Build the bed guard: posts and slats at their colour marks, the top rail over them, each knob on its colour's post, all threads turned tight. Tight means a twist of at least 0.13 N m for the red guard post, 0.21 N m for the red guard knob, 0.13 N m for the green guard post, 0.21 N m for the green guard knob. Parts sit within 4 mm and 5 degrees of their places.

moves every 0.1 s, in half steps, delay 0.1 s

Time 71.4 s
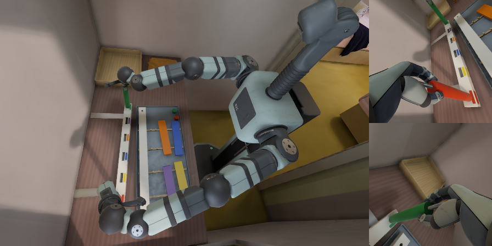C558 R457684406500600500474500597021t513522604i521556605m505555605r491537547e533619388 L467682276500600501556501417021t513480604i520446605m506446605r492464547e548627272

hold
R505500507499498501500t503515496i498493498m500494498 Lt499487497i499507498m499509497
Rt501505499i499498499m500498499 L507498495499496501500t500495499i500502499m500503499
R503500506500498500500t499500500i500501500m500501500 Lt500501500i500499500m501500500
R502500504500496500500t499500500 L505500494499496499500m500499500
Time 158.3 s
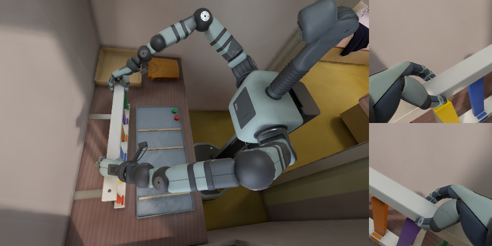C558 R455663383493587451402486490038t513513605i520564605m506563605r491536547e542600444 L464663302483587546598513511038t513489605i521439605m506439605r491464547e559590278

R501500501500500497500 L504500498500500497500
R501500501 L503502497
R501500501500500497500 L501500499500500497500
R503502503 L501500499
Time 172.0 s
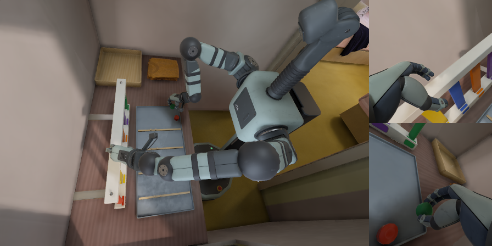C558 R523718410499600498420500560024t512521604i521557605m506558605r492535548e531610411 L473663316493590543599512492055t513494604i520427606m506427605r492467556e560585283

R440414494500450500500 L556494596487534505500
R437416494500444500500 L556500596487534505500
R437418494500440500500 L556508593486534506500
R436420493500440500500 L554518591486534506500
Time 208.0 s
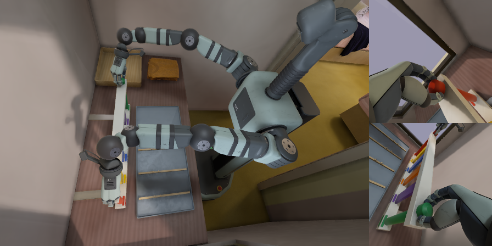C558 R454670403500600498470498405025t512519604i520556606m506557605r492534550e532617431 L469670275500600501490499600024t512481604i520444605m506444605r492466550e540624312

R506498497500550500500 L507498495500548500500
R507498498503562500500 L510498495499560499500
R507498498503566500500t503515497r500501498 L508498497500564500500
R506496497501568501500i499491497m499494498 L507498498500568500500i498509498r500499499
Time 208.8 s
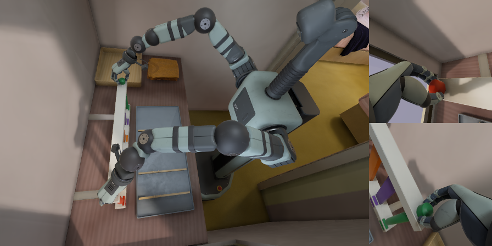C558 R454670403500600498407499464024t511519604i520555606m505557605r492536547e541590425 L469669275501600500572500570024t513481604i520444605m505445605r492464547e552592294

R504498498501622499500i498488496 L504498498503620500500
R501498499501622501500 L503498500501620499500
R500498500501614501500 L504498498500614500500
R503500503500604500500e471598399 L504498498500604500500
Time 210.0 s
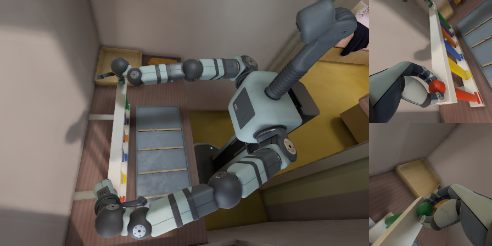C558 R454671404499600500480500598024t511520604i521556606m505557605r492537547e533621387 L468669275500600501557501418024t513481604i520444605m505445605r492464547e551615270

Lt499480494i499509497m499509497r500499499
hold
Rt502512497i498491498m500494498 Lt500487497i499506498m500506498
R507498501499496499500t500503500i500498500m500499500 Lt501497500i500502500m501502500r500501501
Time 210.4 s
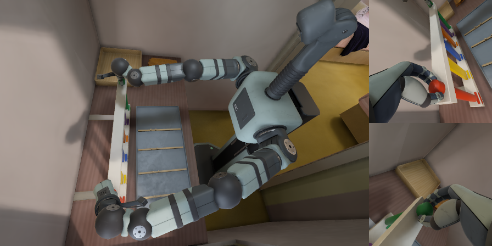C558 R454671403499600500480500598024t512521604i521556606m504557605r492537547e533621387 L468669274500600501557501418024t512480604i520444605m505444605r492464547e552615270

R507498501499494499500t500499500i500501500m500501500 L507498498500498500500t501501500i499500500m501500500
R507500501499494499500 L508498500500496500500t501501500
R507500501499494499500t500499500m500501500 L508500500499496499500t500501500i499500500m500500499
Rt500499500i500500499 L507500501499496499500t500501500i500499500m500500499
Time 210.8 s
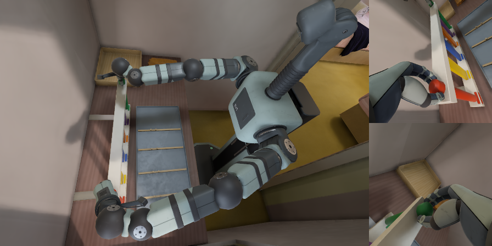C558 R454671403499600500477500597027t512519604i521559606m504559606r492537547e534621386 L468669274500600501558501419028t513482605i520442606m506442606r492465548e552615270

R506500503499490499500t500496500i500503500m500503500 L504500501499490499500t500504500i500497500m500498499
R504500504500470500500t500493500i499508499m500507499r500499503 L506500503500470500500t500507500i500492499m500492499r500501503
R505498507500448500500i499509499m501509499r500498505 L506498503500448500500t500505500i500491499m499491499r500501504
R507496507500430500500t500497500i499505499m501505499r500498505 L507496504500432500500t500502500i500495500m500494500r500501505e530426506
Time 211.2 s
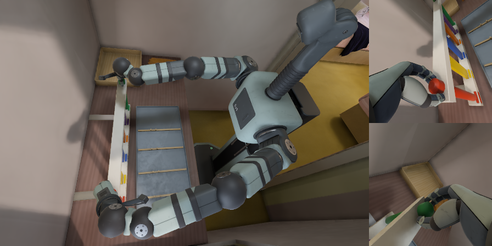C558 R454671403500600499467501594034t512516604i521562606m504562606r492536547e534616387 L468669274500600501567500425035t513485605i520438606m506439605r492465548e553610270

R509496505500422500500i500501500m501501500r500498505 L506494505500424500500i500499500m500499500r500501505
R504498501499412501500i500498500r500499504 L505496507499414499500
R503502500499398501500 L500500503499400499500i500501500
R500502500497388500500m500499500e517458603 L500500500497390500500r500500501
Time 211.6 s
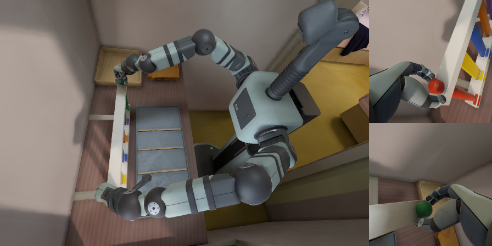C558 R454670403500600500422500563042t512513604i520567605m506567605r492534554e539594400 L469669275501600501596500471042t513488605i520433605m506434605r492466554e559595272

R501502501499382499500 L501498501499384501500
R502500504500382500500 L501498501499382501500
R502500504499382501500 L501498501497382500500
R500500503499388501500 L501500501499388499500
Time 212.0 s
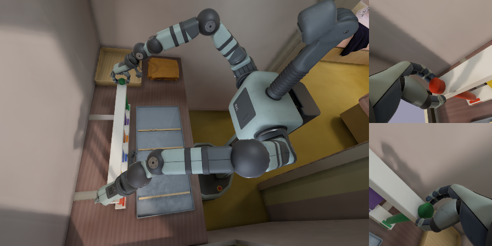C558 R454670402500600499401500486041t512513604i520566605m506566605r492534555e542588420 L469669274500600501587499550041t513488605i520434605m506434605r492466555e556590286

R502502504500404500500 L501502501500406500500
R503502503501420499500 L503502500501420501500e452590590
R504500498500428500500 L506500497501428501500e461606578
R507498498500434500500 L504496501501436501500e465622555
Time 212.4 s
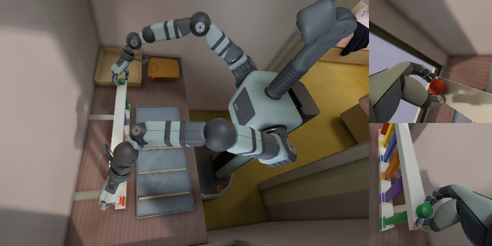C558 R453670403500600499434499425041t512513604i520566605m506566605r492534555e537599430 L469670274500600501533499594041t513488605i520434605m506434605r492466555e545603305

R506498500500442500500e469598498 L503500506501444501500e477614519
R506500500500460500500 L506502505499462499500
L510500498499482499500
L511496497
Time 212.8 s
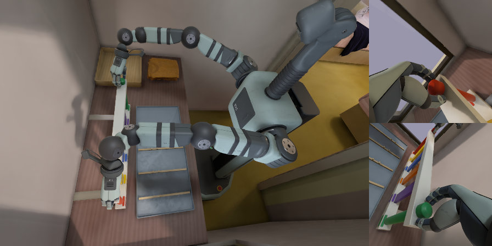C558 R453670403500600498469498405041t512513604i520566605m506566605r492534555e532616431 L468670275500600501494499600041t513488605i520434605m506434605r492466555e540623312

hold
hold
hold
hold
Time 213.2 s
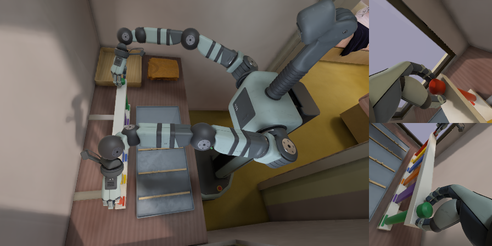C558 R454670403500600498470498405041t512513604i520566605m506566605r492534555e532616431 L469669275499600501492499600041t513488605i520434605m506434605r492466555e540623312

Rt501502500i500498500m500498500 Lt500497500i500502500m500502500
Rt501505500i500495500m500495500 Lt500495500i500505500m500504500
L507498498m500504500
Rt500505500i500495500m500495500 L507498498500500500500t500495500i500505500m500504500
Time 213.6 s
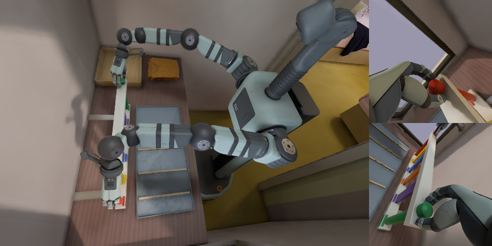C558 R454670403500600498470498405037t513515604i520564605m506564605r492534555e532616431 L469670275500600501492499600037t513485605i520436605m505436605r492466555e540623312

Rt500504500i500496500m500495500 Lt500496500i500505500m500504500
Rt500504500i500496500m500495500 Lt500496500i500505500m500504500
Rt500499500i500496500m500495500 Lt500501500i500505500m500504501
Rt500502500i500499500m500499500 Li500500499m500504501
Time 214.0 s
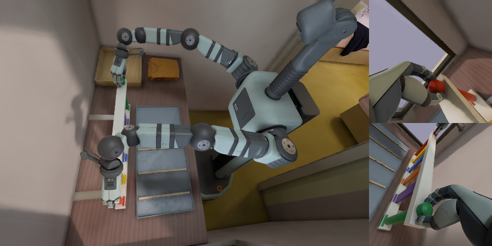C558 R454670403500600498470498405028t513519605i520559605m506559605r492534555e532616431 L469670275500600501492499600029t513482605i520441606m505441605r492466555e540623312

Rt500510498i499497499m500497499r500500499 Lt500496499i500502499m500500499
Rt501519495i499494498m499494497r500500497 Lt500486497i499505499m500502498r500500499
Rt502521494i499492498m499492497 Lt501479495i499509498m500505497r500500497
Lt502478494i499510498m499508497
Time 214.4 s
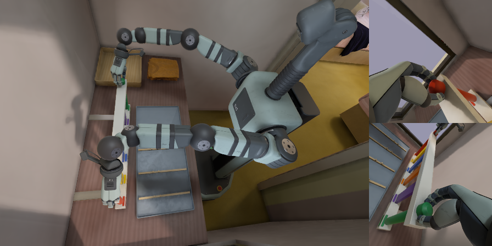C558 R454670403500600498470498405025t513520604i520558605m505558605r492534554e532616431 L469670275500600501492499600027t513482604i520442605m505442605r492466555e540623312

Ri499491498m500490497r500500498 Li499511497m499509497
Rr500500498 Lt501481494r500500498
Rr500500498 Lr500500498
Lr500500498
Rt501519494r500500498 L506498497
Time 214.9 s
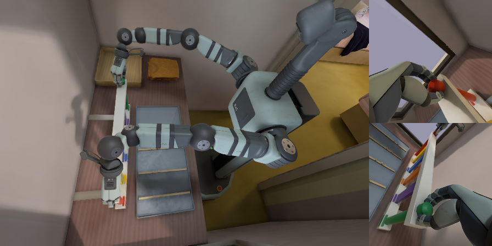C558 R454670403500600498470498405024t513521604i520557605m505557605r492534550e532616431 L469670275500600501492499600024t513479604i520443605m505442605r492466551e540624312

Lr500500498
R507498495501506501500 L506496497500506500500
R507498495500526500500r500501499 L507498495501528501500
R507498495500548500500 L508498494500546500500t502480494r500499499
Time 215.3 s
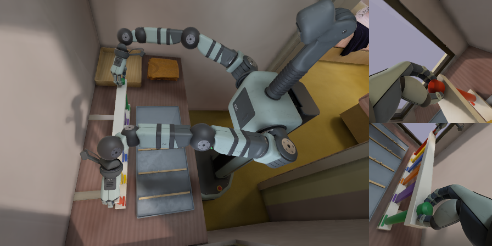C558 R454670403499600498467498406024t513521604i520557605m505557605r492534549e532615432 L468670275500600501496499600024t512480604i520444605m505443605r492466549e540624312

R506498497501560499500 L510498493499558499500e523400472
R506498497501566499500 L508498494499564499500e531398446
R506498497501568501500r500501499e520442472 L508498497500568500500e534414431
R506498497501578501500 L507498495500578500500r500499499e539430419
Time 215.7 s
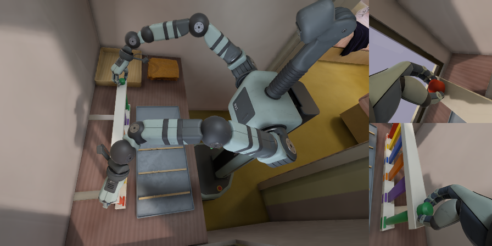C558 R454670403500600498430499429024t513521604i520557605m505557605r492535548e537600432 L469670275501600501538499593024t514480604i520444605m505443605r492465548e545604307

R503498497501598499500 L504498496501598501500
R504498498501614499500 L506498497501614501500
R506498497501618499500 L506498497501618501500
R504498498500618500500 L504498498501618501500
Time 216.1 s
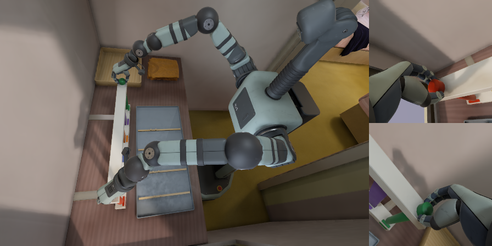C558 R454670403500600499400500492024t513521604i520557605m505557605r492536547e542588421 L469669275501600501590499545024t514480604i520444605m505443605r492464547e555590288

R501498499500620500500 L501498499500620500500t499480494r500499499
R501500501501616499500 L503498497500616500500
R503500503501606499500 L504498498501606501500
R507500504500596500500e474614405 L506498500500596500500
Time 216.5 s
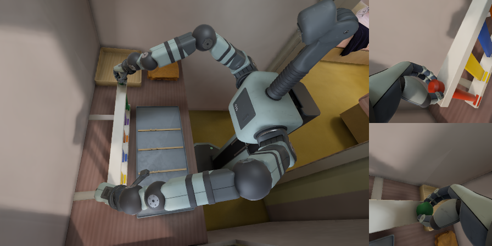C558 R454671403500600500427500568024t513521604i520557605m505557605r492536547e539594402 L468669275501600501593500464024t513480604i520444605m505443605r492464546e559594274

R507500504500582500500e477630427 L506498500499584501500
R504498501500568500500e477628460 L506498500499570501500
R507498498500542500500 L506498500500546500500
R508498500500516500500
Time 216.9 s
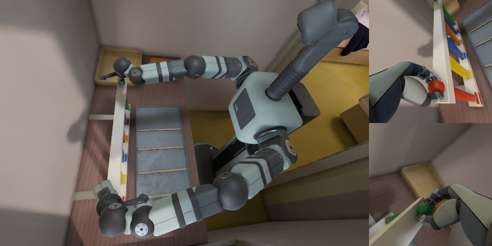C558 R454671403500600500474500597024t513521604i520557605m505557605r492536547e534617387 L468669274500600501561501420024t513480604i520444605m505443605r492464546e553611270

R509498503 L508498500
hold
Rt502516496i498492498m500491497 Lt501483496i498508498m500507498
R507498501499498499500t500507499i499497500m500496499 Lt500493499i499504499m500503499
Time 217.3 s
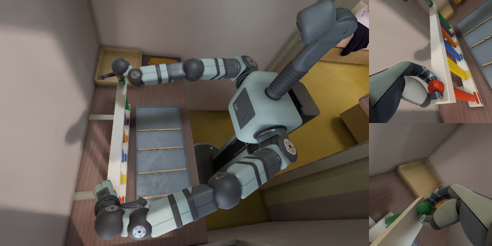C558 R454671403500600500477500597024t513521604i520557605m505558605r492536547e534620386 L468669274500600501557501418024t512479604i520443605m505442605r492464546e551616270

R507498501499496499500t500499500i501500500m499500500 L507498501500498500500t500501500i500501500m500501500
Ri501500500m500501500 L507498501500496500500i501500500m500500499
R509500503500494500500t500499500i500500499 L506498500t500501500
Rt500499500i499500500m501500500 L506498500500496500500t500501500i500499500m500499500
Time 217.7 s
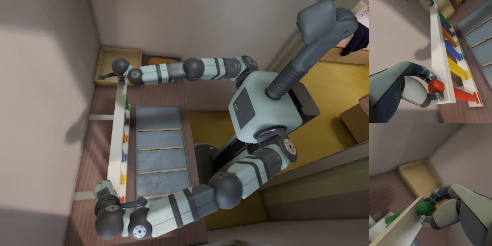C558 R454671403500600500476500597027t513520604i521559606m505560606r492536547e534620386 L468669274500600501559501419027t512481604i521442606m505441605r492464546e551615270

R506498503499494499500t500498500i499502500m500502500 L504498501500496500500t500503500i499498500m500499500
R504500504497478500500t500494500i499506500m500506500r500499502 L504496501499478501500t500506500i499494500m500495500r500501502
R505500507500456500500t500493500i499508499m500508499r500499504 L503498503499456501500i499492499m500493500r500502505
R507498507500436500500t500495500i500505500m500505499r500498505 L507496504500436500500m500495500r500502506e528424502
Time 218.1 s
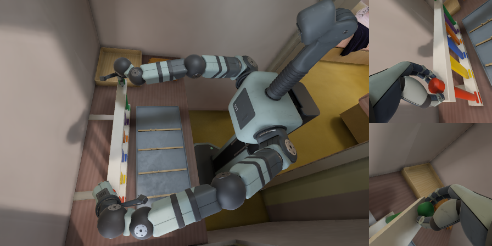C558 R454671403500600499464501593035t513516604i520563605m505563606r492535548e534616387 L468669273500600501568501426035t512485604i520437606m505437605r492464547e553612270

R509496505500422500500m500501500r500499505e516404574 L509496505500422500500i500498500r500502505e527432509
R506496503499410501500i500499500m500499500r500500504 L506496505499412499500r500501504e521440519
R501500501499398501500i500499500r500500503 L502498504499400499500r500500503
R500502500499388501500 L500500503499390499500
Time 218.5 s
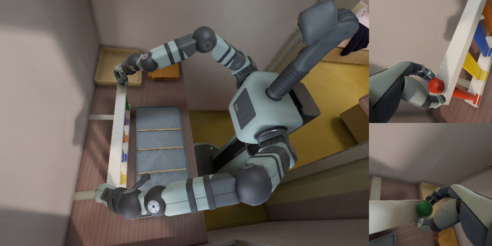C558 R455670403500600500418500558041t513513604i520566605m505566605r492534554e539595400 L469669274501600501597500475041t512487604i520433605m505434605r492467554e559596271

R500502500500384500500 L500500500497386500500
R500500503499384499500 L501498501497384500500
R502500504499382499500 L501498501499384501500
R502500507499386501500 L500500500499388501500
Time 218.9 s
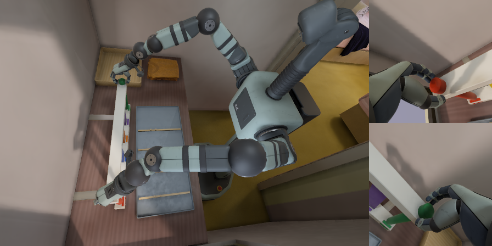C558 R454670402500600499402500479041t513513604i520566605m505566605r492534555e542588419 L469669274501600501584499555041t512487604i520434605m505433605r492466555e556590285

R503502506499404501500 L501502501500404500500
R503502503500422500500 L504502501501420499500e451586594
R504500498501432499500 L506502497501430499500e461596586
R504498498501436501500 L504498498500436500500
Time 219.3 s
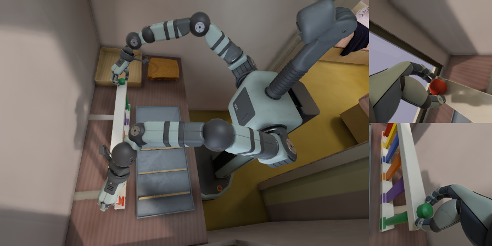C558 R454670403500600498436498424041t513513604i520566605m505566605r492534555e538598430 L468670274501600501532498595041t512487604i520434605m505433605r492466555e545603304

R506498500500440500500 L503496506500442503500e474614531
R506500500500452500500e472592495 L503500508499454501500
R507502501500474500500 L508498500499474499500
hold
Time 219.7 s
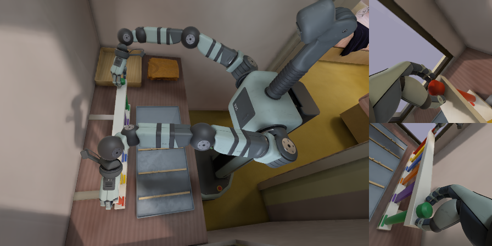C558 R454670403500600498467498406041t513513604i520566605m505566605r492534555e532614431 L468670275499600501497499600041t512487604i520434605m505433605r492466555e540623312

Lm501501500
L511498497
hold
hold
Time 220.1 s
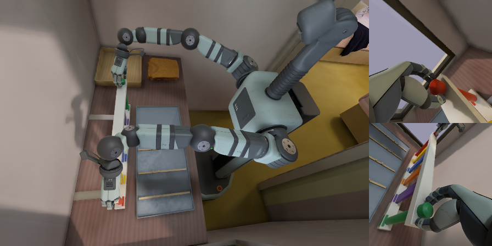C558 R454670403500600498470498405041t513513604i520566605m505566605r492534555e532616431 L468670275500600501493499600041t512487604i520434605m506434605r492466555e540624312

hold
hold
R507496498 L508498500
hold
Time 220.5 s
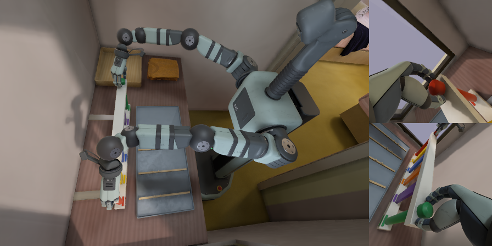C558 R454670403500600498470498405041t513513604i520566605m505566605r492534555e532616431 L468670274500600501494499600041t512487604i520434605m506434605r492466555e540624311

R507496501 L507498501
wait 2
Rt500501500i500499500m500499500 Lt500499500i500501500m500501500
R506498497t500505500i500495500m500496500 Lt500495500i500505500m500504500
Rm500495500 Li500505500m500505500
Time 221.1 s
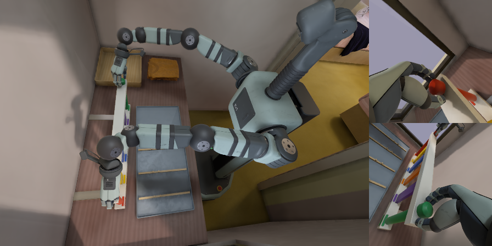C558 R454670404500600498470498405041t513513604i520566605m505566605r492534555e532616432 L468670275500600501494499600041t512487604i520434605m506435605r492466555e540624312

Rt500505500i500495500m500495500 Lt500495500i500505500m500505500
Rt500504500i500495500m500495500 Lt500496500i500505500m500505500
Rt500504500i500495500m500495500 Lt500496500i500505500m500505500
Rt500504500i500495500m500495500 Lt500499500i500506500m500505500
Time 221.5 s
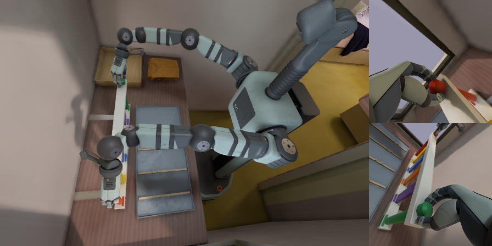C558 R454670403500600498470498405029t513518604i520560605m505560605r492534555e532616431 L468670275500600501494499600030t512482605i520440605m506440605r492466555e540624312

Rt500502500i500499500m500499500 Lt501495499i499503499m500502499
Rt501510498i499496499m500496499r500500499 Lt501487497i499505498m499505498r500500498
Rt501518495i499493498m500493497r500500497 L507498501t502479494i499508497m499508496
Rt502520494i499491497m499492496 Lr500500498
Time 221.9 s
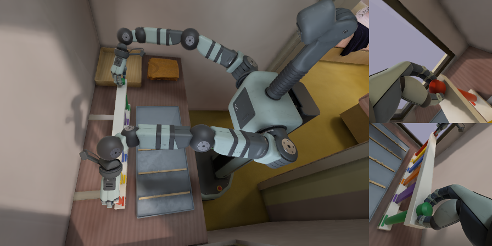C558 R454670403500600498470498405027t513519605i520558606m505558606r492534555e532616431 L468670274500600501494499600027t512481604i520442605m505442605r492466555e540624312

Rt501521494i499489497m499489496 Lt502480495i499510498m500509497r500500498
Rt501520494r500500498 Lr500500498
Rm500490497r500500498 Lr500500498
R507498498500502500500t501515496i499492498m500492498r500500498 Lt502481494m500510497r500500498
R506498497500518500500t501514497m500493498r500500498 L504496498501518501500
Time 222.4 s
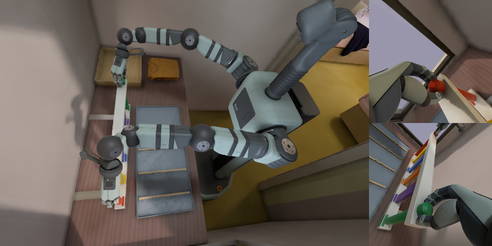C558 R454670403500600498470498405024t513521604i520557605m505557605r492534551e532616431 L468670275500600501494499600025t512479604i521442605m505442605r492466551e540624312

R506498497500540500500r500500498 L507498495501540501500i498510497r500500498e509442503
R507498498500556500500i498493498r500501498 L510498495500556500500e519402485
R506498500500564500500 L508498497499562499500r500499498e530394459
R504498498501566501500 L507498498500566500500e532412437
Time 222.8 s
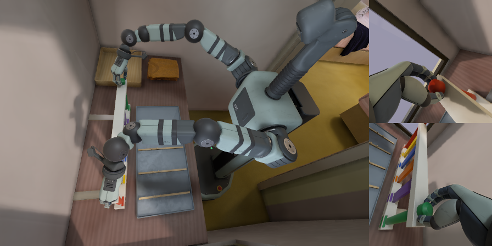C558 R454670403500600498448498415024t512520605i520556605m505557605r492534549e535605432 L468670275500600501517499598025t513480604i520443605m505443605r492466549e542612311

R504498498501572501500 L507496498500572500500
R504498498501590499500r500501499 L504496498500590500500
R504498501501608499500 L504498498501608501500t499481494r500499499e551448400
R504500501500616500500 L506498500503616500500
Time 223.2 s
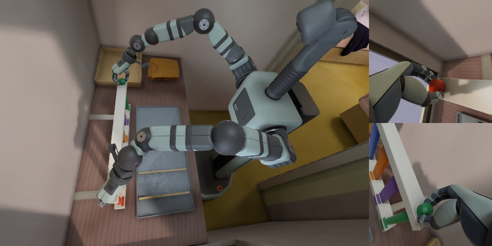C558 R454670403500600499411500454024t512520605i520557605m505557605r492535548e541591426 L468669275501600500566499575025t514479604i520442605m505443605r492465548e551594297

R504500501501620501500t501517495i499492498m500492497r500501499 L506498500503618500500
R503500503501620501500t501516495 L503498500501620501500
R502500504501618499500t502518495 L501498501501618501500
R502500507500610500500t502515496 L501498501500610500500
